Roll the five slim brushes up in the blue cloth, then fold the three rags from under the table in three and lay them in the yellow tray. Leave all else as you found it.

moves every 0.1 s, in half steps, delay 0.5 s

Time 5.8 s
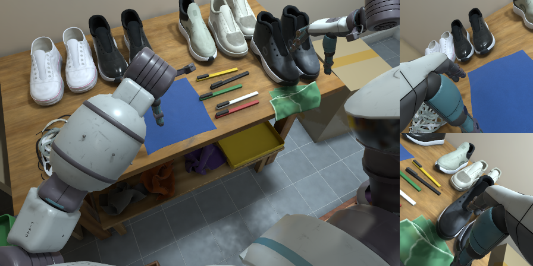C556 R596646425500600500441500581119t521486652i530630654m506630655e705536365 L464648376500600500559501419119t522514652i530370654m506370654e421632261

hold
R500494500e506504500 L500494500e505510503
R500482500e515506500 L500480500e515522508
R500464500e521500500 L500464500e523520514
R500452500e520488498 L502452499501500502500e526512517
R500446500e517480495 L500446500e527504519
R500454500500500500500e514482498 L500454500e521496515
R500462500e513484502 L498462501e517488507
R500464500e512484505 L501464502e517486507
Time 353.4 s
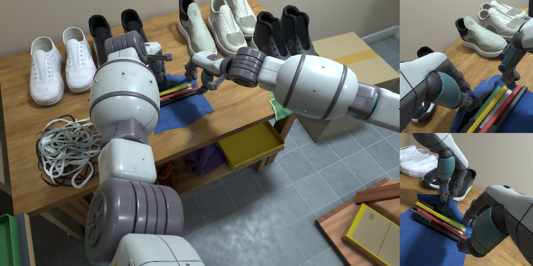C556 R502659413472594517451470582035t521529653i530584655m506586654e632609327 L469659418514599507501507400000t521448654i530432655m506438655e476597277

R497542509
R497528503
R500514500
hold
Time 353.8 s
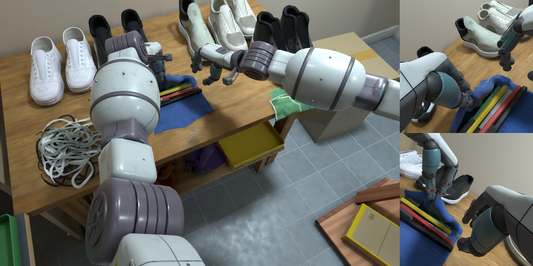C556 R506661423467592522445463575034t522531653i530585655m506586654e633606329 L469659418514599507501507400000t521448654i530432655m506438655e476597277

hold
hold
hold
R495500497
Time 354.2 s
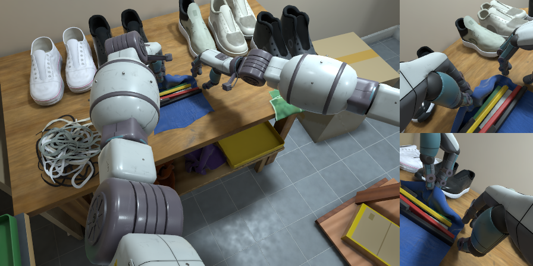C556 R506669425467592521445463575034t522531653i530585655m506586654e630607328 L469659418514599507501507400000t521448654i530432655m506438655e476597277

R491500497
R488500495
R490500495
R489500493
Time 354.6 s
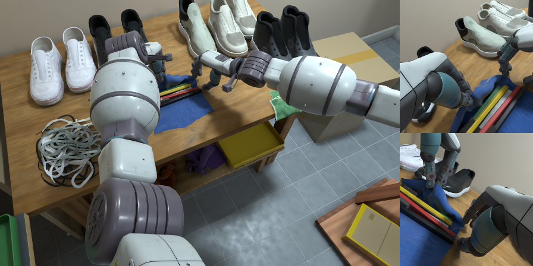C556 R506669425467592521445463575034t522531653i530585655m506586654e630608328 L469659418514599507501507400000t521448654i530432655m506438655e476597277

R488500495
R488500495e492496502
R488500495
R490500495
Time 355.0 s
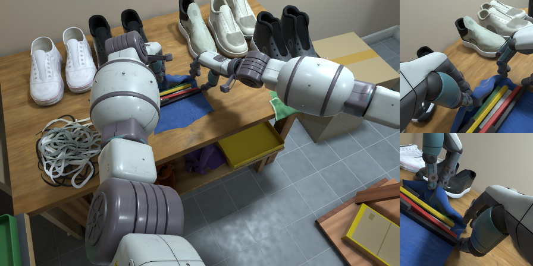C556 R504669424467592521445463575034t521531653i530585655m506586654e629608328 L469659418514599507501507400000t521448654i530432655m506438655e476597277

R490500495
hold
hold
hold
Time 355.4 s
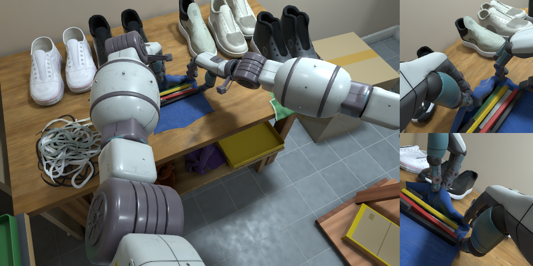C556 R502669423467592521445463575034t521531653i530585655m506586654e627608328 L469659418514599507501507400000t521448654i530432655m506438655e476597277

hold
hold
hold
hold
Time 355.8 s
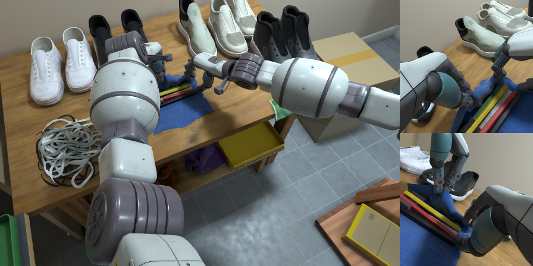C556 R500669422467592521445463575034t521531653i530585655m506586654e626609328 L469659418514599507501507400000t521448654i530432655m506438655e477597277

R502492501 L500498500
R505480503 L499496498
R506468507500498500500 L499494498501498502500
R505466511498496499500 L499494496502496501500
R500470515491492492500 L499494496502496499500
R495476518487486485500 L499494496502496499500
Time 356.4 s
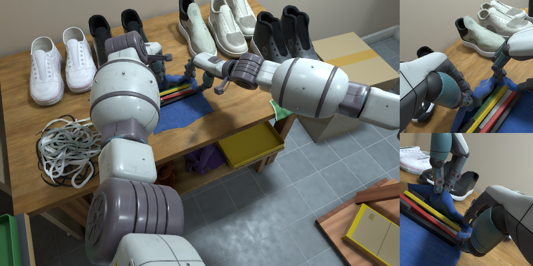C556 R500669422467592521445463575034t521531653i530585655m506586654e626608328 L469659418514599507501507400000t521448654i530432655m506438655e476597277

R492478523485484484500 L497492497502496499500
R493480525483484484500 L499494496502496499500e486504489
R490480524483482484500 L499492498502496499500e487504491
R488478522483482484500 L499490498
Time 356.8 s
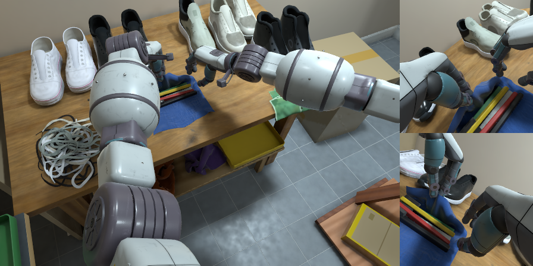C556 R501662424468593518442466574034t521531653i530585655m506586654e627602332 L469658417513599508503508400000t521448655i530432655m506438655e475599275

R490484516486486488500 L499496496502498499500
R493488511491492492500 L498496499502498499500
R499494504496496495500
hold
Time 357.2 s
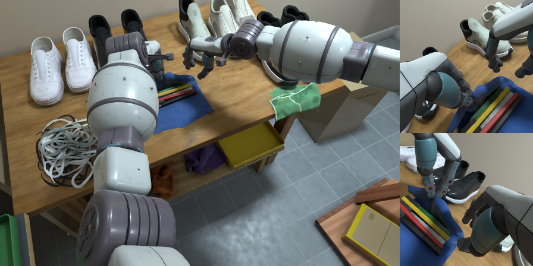C556 R500659428476597506432479570034t521531653i530585655m506586654e622590339 L469656417513599510506509401000t521448655i530432655m506438655e473600273

hold
hold
hold
R498500501
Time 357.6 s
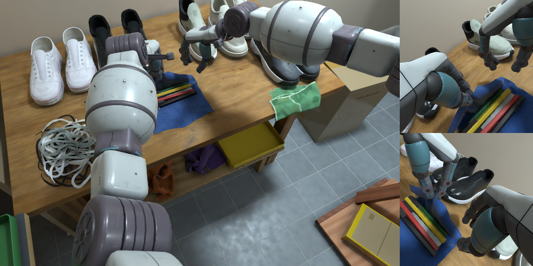C556 R499656431484599495424491565034t521531653i530585655m506586654e609583341 L468655416513598511508510401000t521448655i530432655m506438655e472601271

hold
hold
hold
hold
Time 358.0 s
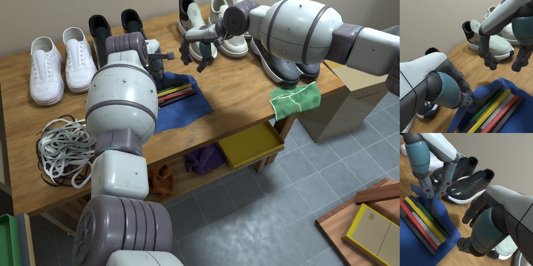C556 R499656431484599496424491565034t521531653i530585655m506586654e609583341 L468655417513598511508510401000t521448655i530432655m506438655e472601271

hold
hold
L501500498502496501500
L504502493505494503500
L505506488507492504500
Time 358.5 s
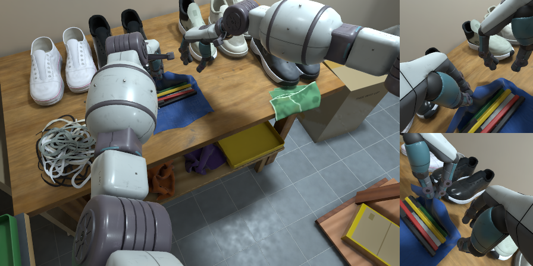C556 R499656431484599496424491565034t521531653i530585655m506586654e609583341 L468655416513598511508510401000t521448655i530432655m506438655e472601271

R500500500 L506506486512490505500
L506506486512488505500
L508508485512488505500
L510506484512490507500
L509508483512490507500
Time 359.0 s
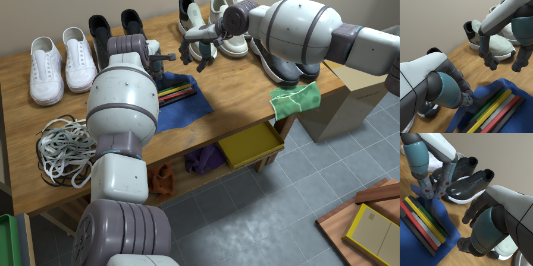C556 R499656431484599496424491565034t521531653i530585655m506586654e609583341 L469655416512598513510512401000t521448655i530432655m506438655e471603269

L509508481512490507500
L511510480512490507500
L513510480512490507500
L513510480514490506500e516538464
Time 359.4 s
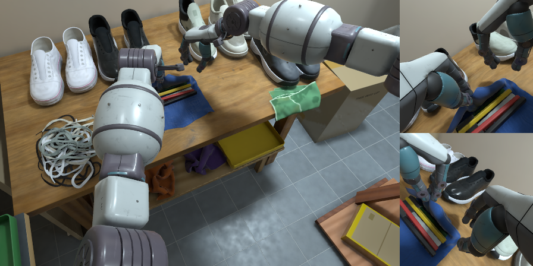C556 R499656431484599496424491565034t521531653i530585655m506586654e609583341 L470656413507597522517520404000t521448655i530432655m506439655e470610262

L511512480514492506500
L511516480514492506500
L513518480514494506500
L513518480514494506500
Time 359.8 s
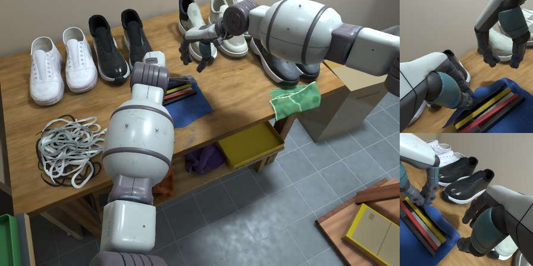C556 R499656431484599496424491565034t521531653i530585655m506586654e609583341 L472658409500595532524531408000t522448655i530432655m506439655e473621252

L507514483512496505500
L505510488509496503500
L503506495
hold
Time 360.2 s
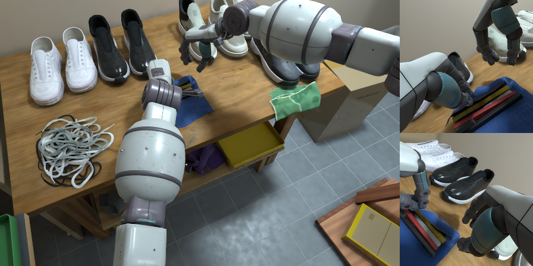C556 R499656431484599496424491565034t521531653i530585655m506586654e609583341 L473660406495591541527541413000t522448655i530432655m506439655e476627246

hold
hold
L499500498
hold
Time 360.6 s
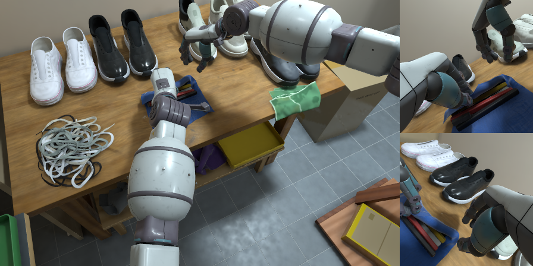C556 R499655431484599496424491565034t521531653i530585655m506586654e609583341 L475662402490587548529549418000t522448655i530432655m506439655e482634239

R500502500499500498500t500497500i500503500m500502500
R499506502500500494500t500494500i500506500m500506500
R497512505502500487500t500491500i500509500m500509500
R496518507504500480500t500489500i500510500m500511500
R493524506504500478500t500492500m500507500
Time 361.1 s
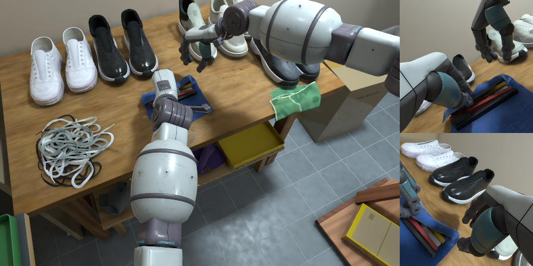C556 R499656431484599496424491565034t521531653i530585655m506586654e609583341 L475663402490587549529550418000t522448655i530432655m506439655e483634239

R495526506503500482500
R497524503503500489500
R501526502
R502528499
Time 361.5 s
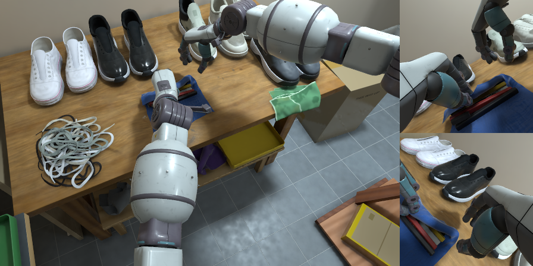C556 R499657432491599496424495565049t521524653i530593655m506593655e603581341 L475663402490587549529550418000t522448655i530432655m506439655e483634239

R500528500
R498526501
R499526498
R502526493
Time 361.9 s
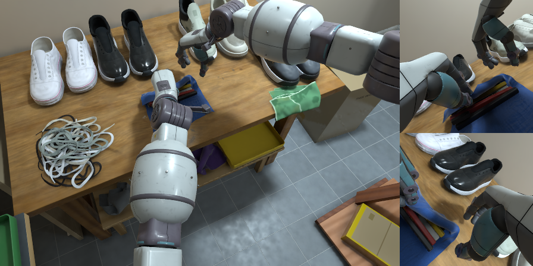C556 R498662433501600498424502565060t521518653i530598655m506598655e595580339 L475663402490587549529549418000t522448655i530432655m506439655e483634239

R507518489e523506506
R510508484e539502511
R510502484
R507502488
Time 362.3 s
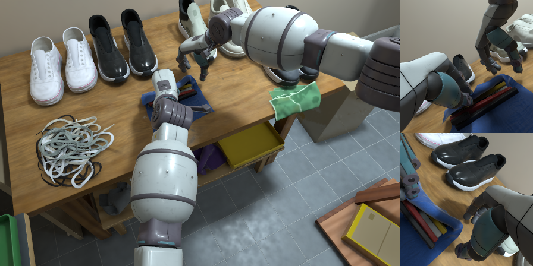C556 R498669433502600498424503565060t521518653i530598655m506598655e590583337 L475663402490587549529550418000t522448655i530432655m506439655e483634239

R502502491500500500500
hold
hold
hold
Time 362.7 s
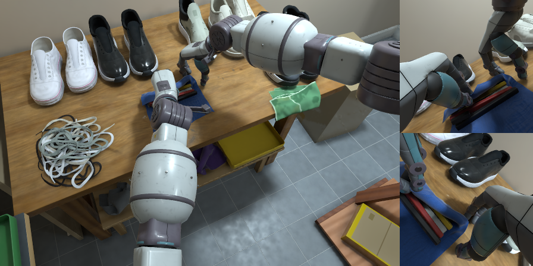C556 R499672431502600498424503565060t521518653i530598655m506598655e594584338 L475663402490587549529549418000t522448655i530432655m506439655e482635239

R501496498
R501490496
R500486494
R497484490
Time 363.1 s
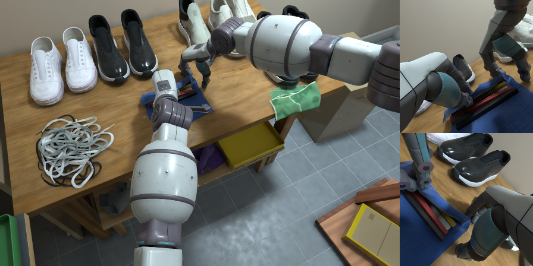C556 R500672429502600499424502565060t521518653i530598655m506598655e598584338 L475663402490587549529549418000t522448655i530432655m506439655e482634239

R497484489
R497482489
R495482485
R495484483
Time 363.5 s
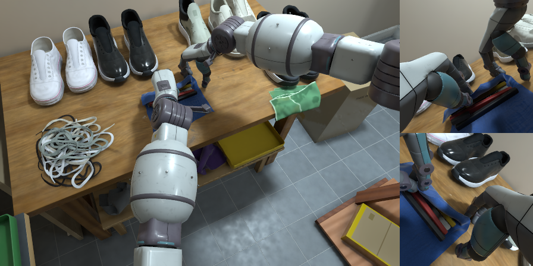C556 R500671428502600499424502565060t521518653i530598655m506598655e599584339 L475663402490587549529549418000t522448655i530432655m506439655e482634239

R497490490
hold
hold
hold
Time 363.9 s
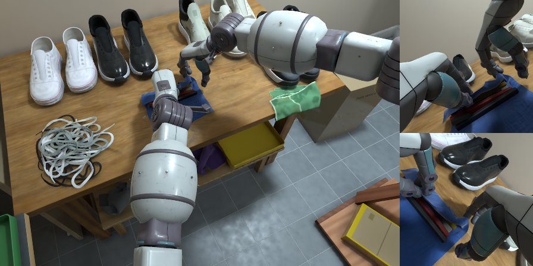C556 R499667425502600499424502565060t521518653i530598655m506598655e604582341 L475663402490587549529550418000t522448655i530432655m506439655e482634239

R499500498
hold
R500502494
R502502487501500502500
R504504480501500504500
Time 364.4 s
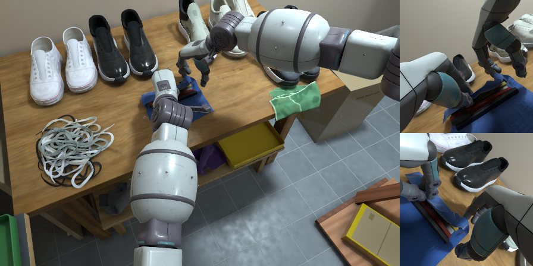C556 R499665424502600498424502565060t521518653i530598655m506598655e605582341 L475663402490587549529549418000t522448655i530432655m506439655e482634239

R506508479500500506500
R508510479500500506500
R508510479500500506500e532506501
R513506481500500506500
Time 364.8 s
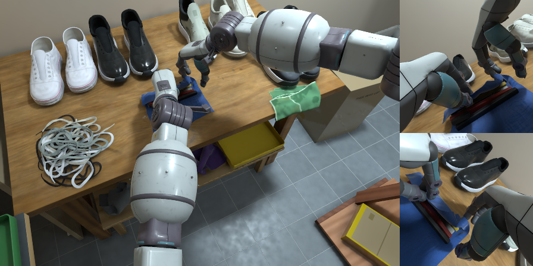C556 R499665423502600499424502565060t521518653i530598655m506598655e606582341 L475663402490587549529550418000t522448655i530432655m506439655e482634239

R515506481498500507500
R517506480498500507500
R519504480498500507500
R520502482498500507500
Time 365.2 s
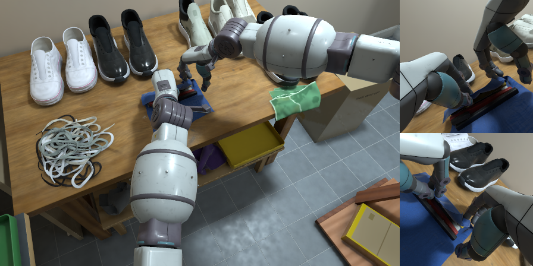C556 R500667419498600499424499565060t521518653i530598655m506598655e612584341 L475663402490587549529549418000t522448655i530432655m506439655e482634239

R520504482498500507500
R520504482498500507500
R520502482500498506500
R518502484499498504500
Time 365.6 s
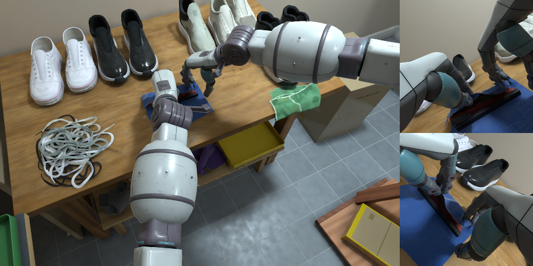C556 R502668415494600499424496565060t521518653i530598655m506598655e620586341 L475663402490587549529549418000t522448655i530432655m506439655e482634239

R513504488499500502500
R508502493
hold
hold
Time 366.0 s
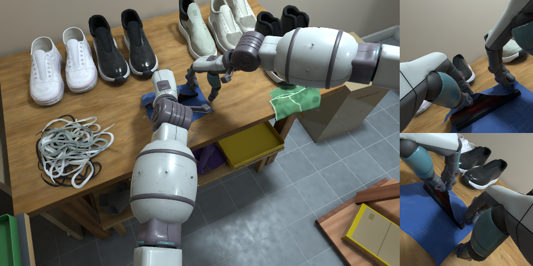C556 R507669410488599498424492565060t521518653i530598655m506598655e630588340 L475663402490587549529549418000t522448655i530432655m506439655e482634239

R498500499
hold
hold
L503504497502498501500
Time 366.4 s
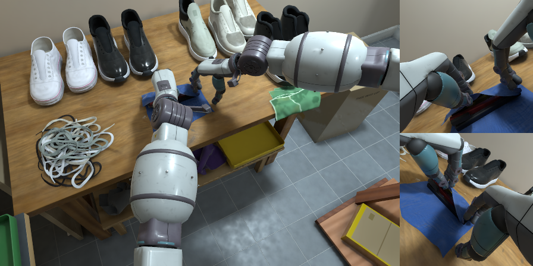C556 R509669408486599498424491565060t521518653i530598655m506598655e633589339 L475663402490587549529549418000t522448655i530432655m506439655e482634239

L504508493505496503500
L507512489506496505500
L505508490506496505500
L505508490505496503500
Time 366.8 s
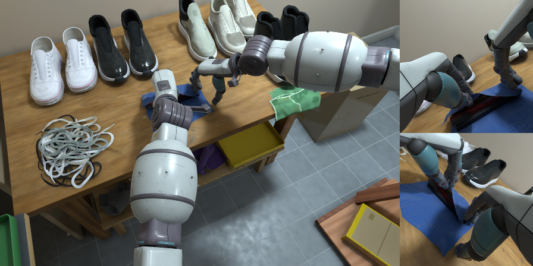C556 R509669408486599498424491565060t521518653i530598655m506598655e633589339 L475663402490587549529549418000t522448655i530432655m506439655e482634239

L505510490505496503500
L505508494
L501504498
hold
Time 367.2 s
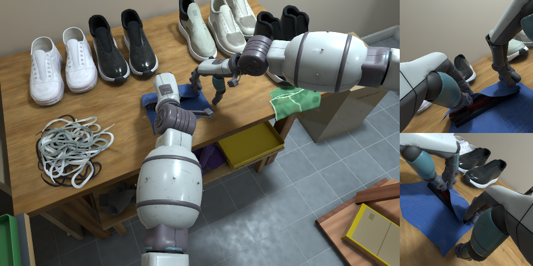C556 R509669408486599498424491565060t521518653i530598655m506598655e633589339 L476665401487585551530553420000t522448655i530432655m506439655e486637237

hold
hold
L501502502501496502500t501482494i499512496m501505498
L503502503499492504500t500497498i500499499m500492501
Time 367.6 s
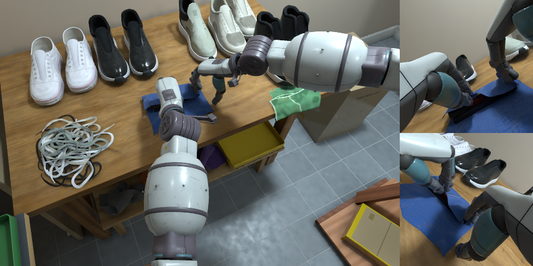C556 R509669408486599498424491565060t521518653i530598655m506598655e633589339 L477666399484583553531555422000t522448655i530432655m506439655e491640235

L505502503499492502500t500526501i500477501m499471502
Lt500540500i500463500m500458501
R500500500 Lt500545499m500460499
L498502499t500527498i500477498
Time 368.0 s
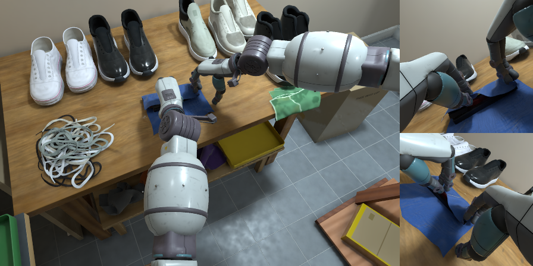C556 R509669408486599498424491565060t521518653i530598655m506598655e633589339 L476666399483583553531555423000t522448655i530432655m506439655e492640235

L498504501
L500504500498500499500t500504499
L500506500t499504499i500498500
Lt500505499
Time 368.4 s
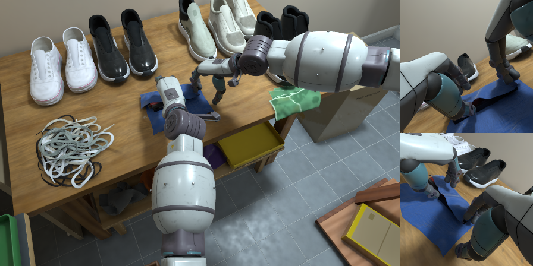C556 R509669408486599498424491565060t521518653i530598655m506598655e633589339 L477666400481583552533555424063t522483655i530400656m506399656e495641236

L499506502498500499500
L497506505495500497500t500506500
L498506507495500497500t500507500
L498506507495500497500t500507500
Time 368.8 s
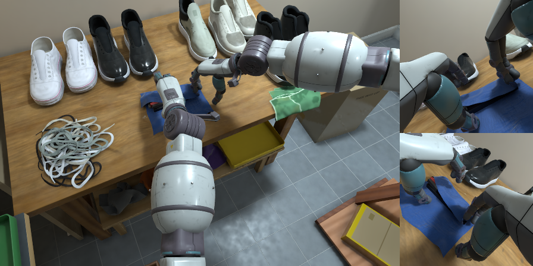C556 R509669408486599498424491565060t521518653i530598655m506598655e633589339 L477667399481584551534554423082t521492653i530389655m505389655e495641236

L497508505493500498500
L497508505t500506500
L497508505496500499500
L497508505495500497500t500506500
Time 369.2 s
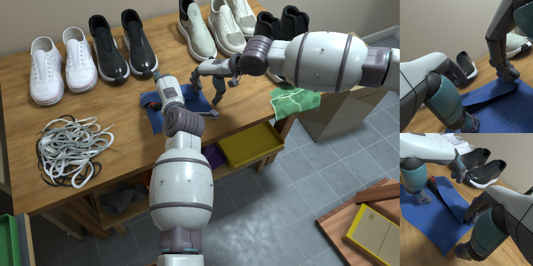C556 R509669408486599498424491565060t521518653i530598655m506598655e633589339 L476667400482585549534552422084t521493653i530389655m505389655e494640237

L496508507495500497500t500506499
L496508507495500497500
L497508505495500497500
L497506505496500499500e488490510
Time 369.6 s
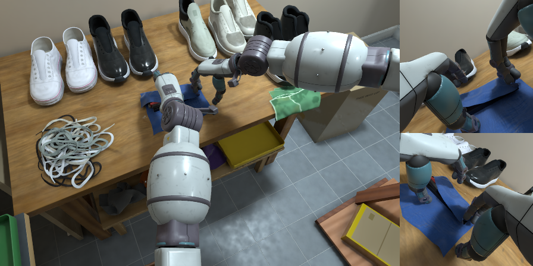C556 R509669408486599498424491565060t521518653i530598655m506598655e633589339 L476667401484588545535548419086t521495653i530389655m505389655e492638240

L496506507496500499500t501502500e489490512
Re501494504 L496506507495500497500
L496506507495500497500t501500500
L496504507495500497500t501499500
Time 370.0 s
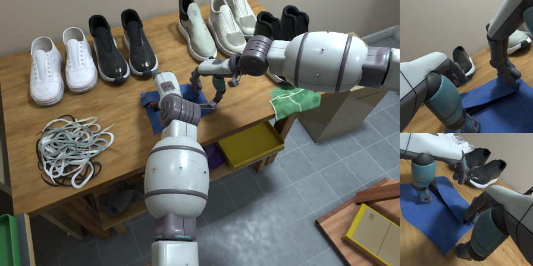C556 R509669408486599498424491565060t521518653i530598655m506598655e633589339 L476667402486590541536544418088t521497653i530389655m505389655e491636242

L496504507496500499500t501498501
L496502507495500497500
L496502507493500498500t500497501
L497502509491500497500
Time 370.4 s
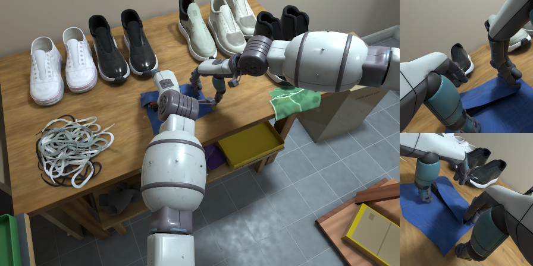C556 R509669408486599498424491565060t521518653i530598655m506598655e633589340 L475668403487592537537539416090t521499653i530389655m505389655e489634245

L497504509490500495500
L497502509490500495500
L497502505
hold
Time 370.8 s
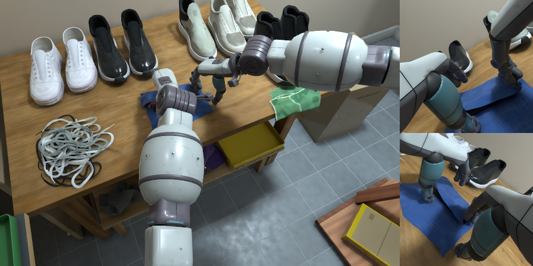C556 R509669408486599498424491565060t521518653i530598655m506598655e633588340 L474668404489594533538535414088t522498654i530389655m505389655e488632248

hold
L500500500
hold
L496504499495500497500
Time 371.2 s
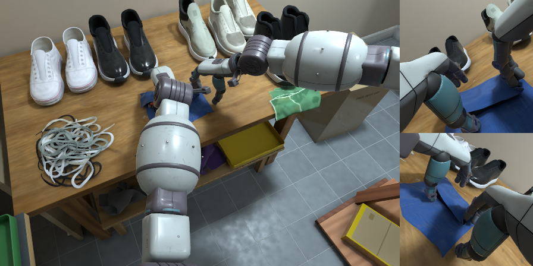C556 R509669408486599498424491565060t521518653i530598655m506598655e633588340 L474669406492596526539527412087t522496654i530389655m505389655e487628253

L492506500488500495500
L487506500483500493500
L487510500479500492500
L488512502477498492500
L492512502477498494500
